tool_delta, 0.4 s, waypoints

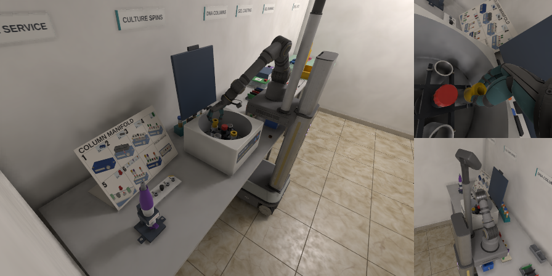R 78 581 934, -1 100 2, -98 0 -21, 29, tips 13 18 104, 17 59 105, 4 60 105. Base. Camera 1517, 3 60 80, 100 -5 0

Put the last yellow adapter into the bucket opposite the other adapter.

R500500527500500500485t501516496i500492498m501493497 B500500500
